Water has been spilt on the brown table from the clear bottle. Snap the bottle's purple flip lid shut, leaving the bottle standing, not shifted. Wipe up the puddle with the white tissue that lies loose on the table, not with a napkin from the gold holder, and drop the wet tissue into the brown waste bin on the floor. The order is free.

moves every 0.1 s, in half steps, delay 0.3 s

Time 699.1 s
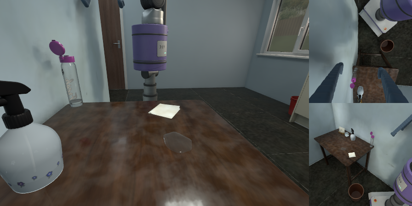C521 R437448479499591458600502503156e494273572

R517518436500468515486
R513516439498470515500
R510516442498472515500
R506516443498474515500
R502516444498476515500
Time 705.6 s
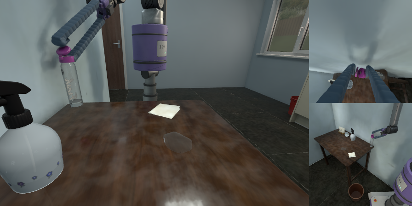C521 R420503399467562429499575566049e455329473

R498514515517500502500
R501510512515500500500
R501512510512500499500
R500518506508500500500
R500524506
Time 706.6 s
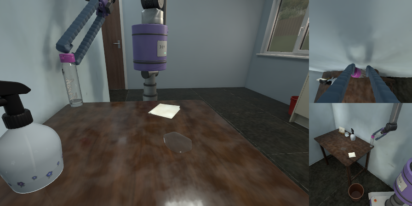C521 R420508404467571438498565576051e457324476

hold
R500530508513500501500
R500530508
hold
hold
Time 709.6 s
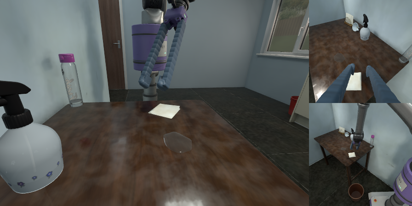C521 R505533382470581450417503556054e529340459

R506500499500498498500
hold
hold
hold
R500518500500500500490
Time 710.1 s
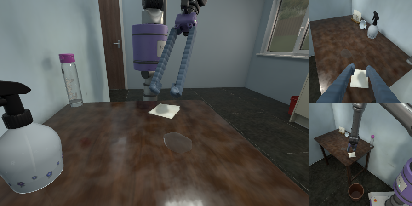C521 R514537380470582451414500551054e537346458

R500540500500500500478
R500554500
R500552502
R500540502
R500530500
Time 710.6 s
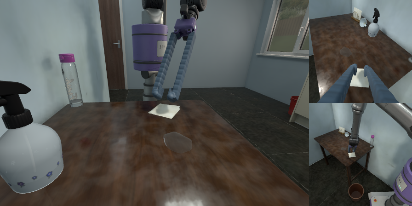C521 R514545379470582451414500551032e538353455

R501518496
R500512492500500500497
R501506487
R502506477
R502506458
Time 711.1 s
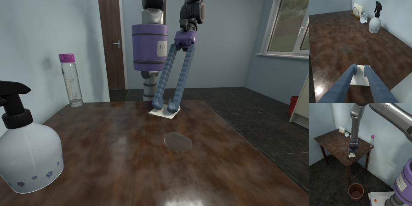C521 R514552379470582451414500551032e539360452

R504506441
R505506429
R505506424
R505506422
R507504422
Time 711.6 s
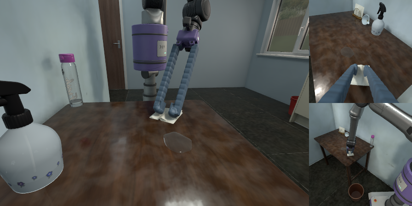C521 R515553368470582451414499551029e538362450

R507504422
R506504420
R505504422
R505504424
R505504437
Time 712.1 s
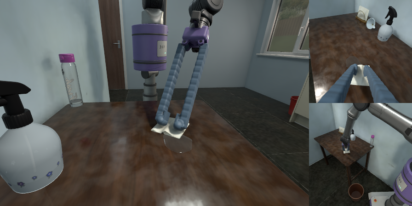C521 R517553347470582452414499552029e536369447

R504504450
R501504471
hold
hold
hold
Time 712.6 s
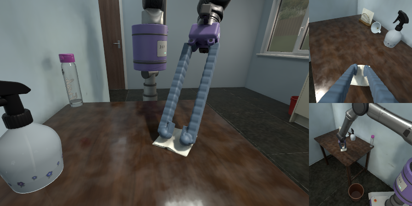C521 R518553331470582452414499551029e534377444

R497490497
R500476498
R506472507
R517474516
R521482519
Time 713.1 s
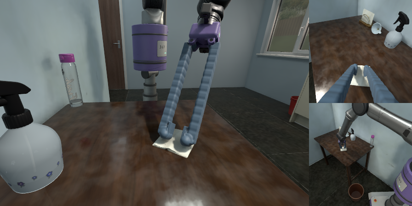C521 R518552330471582451414500551029e534377444

R522488521
R522488521
R519490520
R509494512
hold
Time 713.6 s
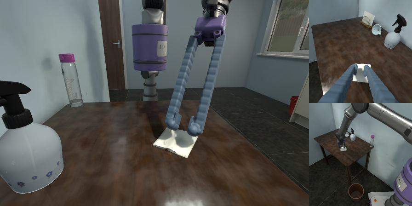C521 R524547335470582450414500551029e537372446

hold
hold
hold
hold
hold
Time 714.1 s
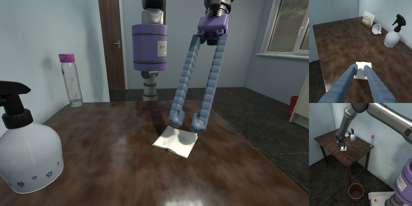C521 R526546336470582451414500551029e539370447

hold
hold
hold
hold
hold
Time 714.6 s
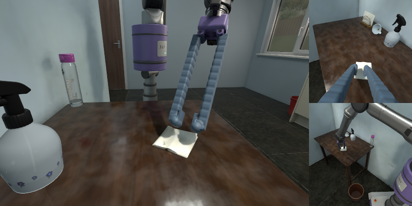C521 R525546336470582451414500551029e539370447

hold
hold
hold
hold
hold
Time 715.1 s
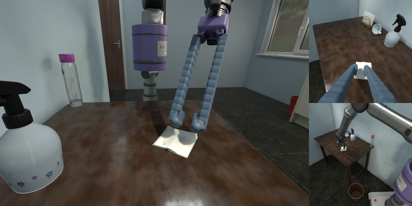C521 R526546336470582451414500551029e539370447

hold
hold
hold
hold
hold
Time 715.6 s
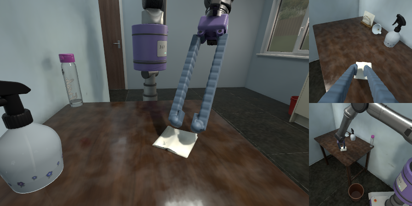C521 R525546336470582451414500551029e539370447

hold
hold
hold
hold
hold
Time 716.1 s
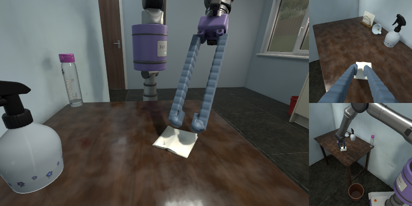C521 R525546336470582451414500551029e539370447

hold
hold
hold
hold
hold
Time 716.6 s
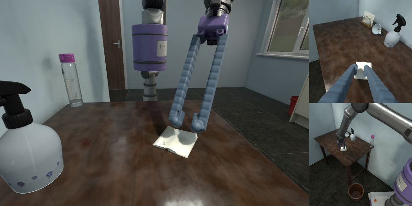C521 R525546336470582451414500551029e539370447

hold
hold
hold
hold
hold
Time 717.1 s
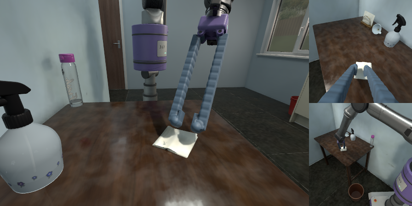C521 R525546336470582451414500551029e539370447

hold
hold
hold
hold
hold
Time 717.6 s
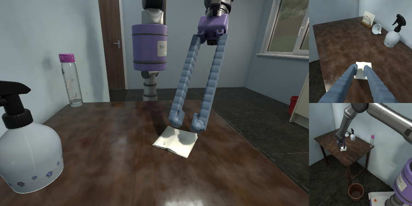C521 R525546336470582451414500551029e539370447

hold
hold
hold
hold
hold
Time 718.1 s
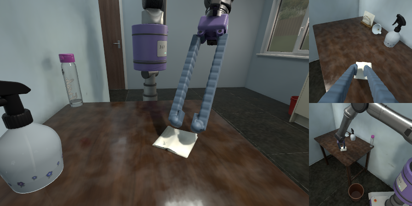C521 R525546336470582451414500551029e539370447

hold
hold
hold
hold
hold
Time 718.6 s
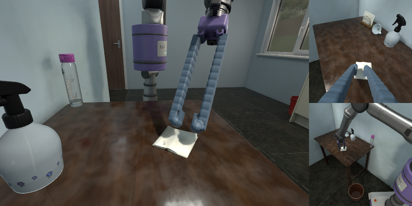C521 R525546336470582451414500551029e539370447

hold
hold
hold
hold
hold
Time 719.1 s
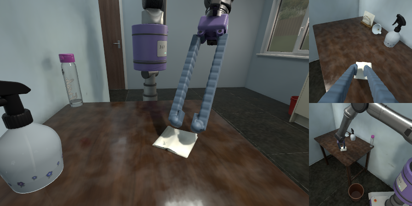C521 R525546336470582451414500551029e539370447

hold
hold
hold
hold
hold
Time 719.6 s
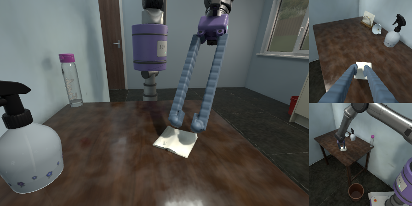C521 R525546336470582451414500551029e539370447

hold
hold
hold
hold
hold
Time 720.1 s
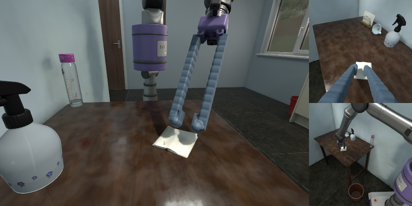C521 R525546336470582451414500551029e539370447

hold
hold
hold
hold
hold
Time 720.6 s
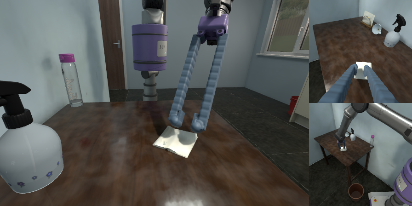C521 R525546336470582451414500551029e539370447

hold
hold
hold
hold
hold
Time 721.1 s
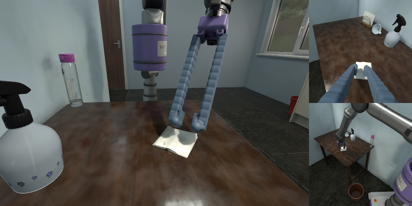C521 R525546336470582451414500551029e539370447

hold
hold
hold
hold
hold
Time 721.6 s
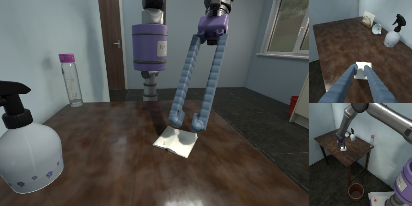C521 R525546336470582451414500551029e539370447

hold
hold
hold
hold
hold
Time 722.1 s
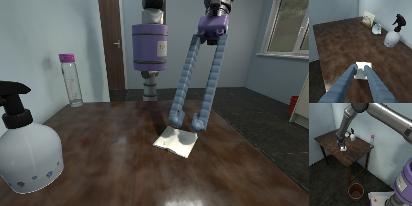C521 R525546336470582451414500551029e539370447

hold
hold
hold
hold
hold
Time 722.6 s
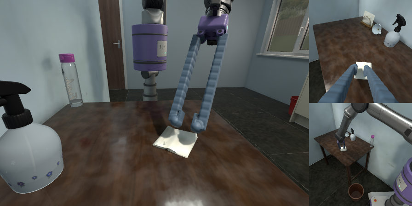C521 R525546336470582451414500551029e539370447

hold
hold
hold
hold
hold
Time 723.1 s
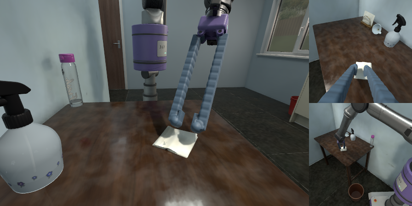C521 R525546336470582451414500551029e539370447

hold
hold
hold
hold
hold
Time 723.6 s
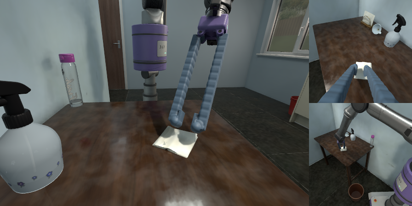C521 R525546336470582451414500551029e539370447

hold
hold
hold
hold
hold
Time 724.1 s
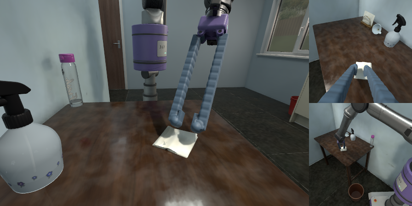C521 R525546336470582451414500551029e539370447

hold
hold
hold
hold
hold
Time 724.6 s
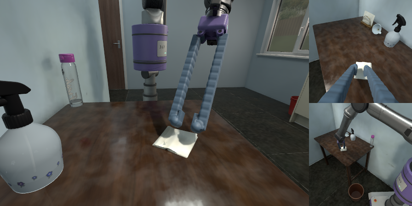C521 R525546336470582451414500551029e539370447

hold
hold
hold
hold
hold
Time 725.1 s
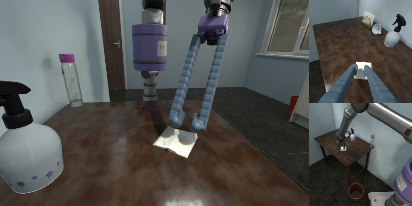C521 R525546336470582451414500551029e539370447

hold
hold
hold
hold
hold
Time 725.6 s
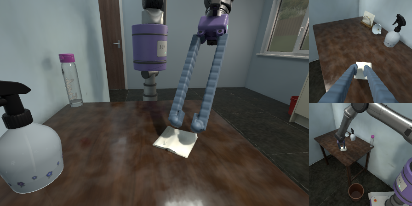C521 R525546336470582451414500551029e539370447

hold
hold
hold
hold
hold
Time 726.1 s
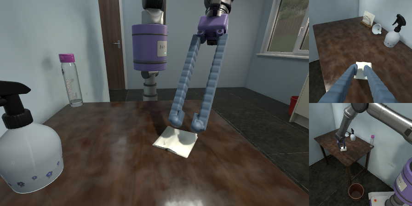C521 R525546336470582451414500551029e539370447

hold
hold
hold
hold
hold
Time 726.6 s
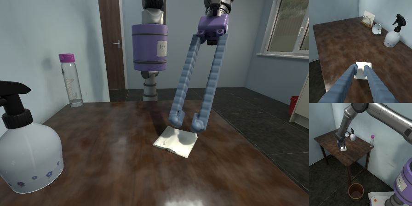C521 R525546336470582451414500551029e539370447

hold
hold
hold
hold
hold
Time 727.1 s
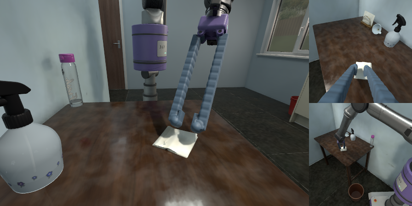C521 R525546336470582451414500551029e539370447

hold
hold
hold
hold
hold
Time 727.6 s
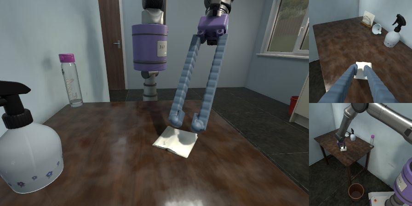C521 R525546336470582451414500551029e539370447

hold
hold
hold
hold
hold
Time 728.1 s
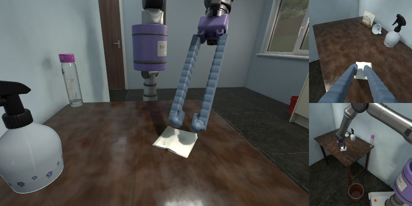C521 R525546336470582451414500551029e539370447

hold
hold
hold
hold
hold
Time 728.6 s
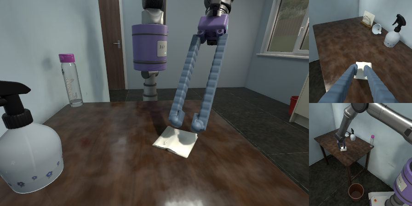C521 R525546336470582451414500551029e539370447

hold
hold
hold
hold
hold
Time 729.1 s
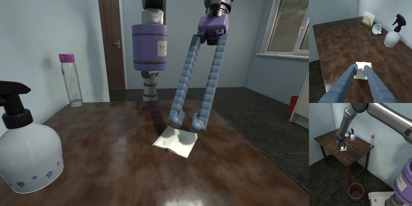C521 R525546336470582451414500551029e539370447

hold
hold
hold
hold
hold
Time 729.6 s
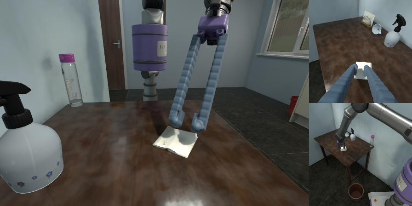C521 R525546336470582451414500551029e539370447

hold
hold
hold
hold
hold
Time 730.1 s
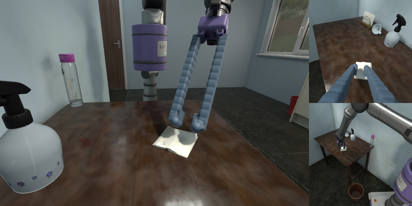C521 R525546336470582451414500551029e539370447

hold
hold
hold
hold
hold
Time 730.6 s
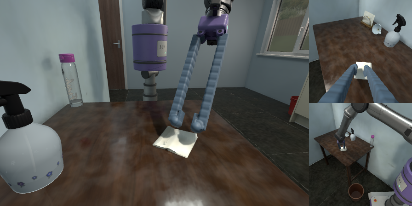C521 R525546336470582451414500551029e539370447

hold
hold
hold
hold
hold
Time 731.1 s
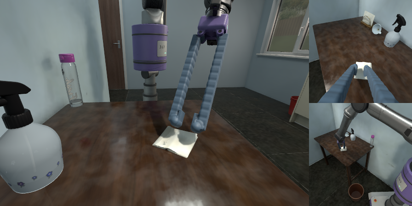C521 R525546336470582451414500551029e539370447

hold
hold
hold
hold
hold
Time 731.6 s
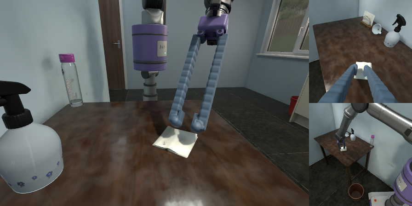C521 R525546336470582451414500551029e539370447

hold
hold
hold
hold
hold
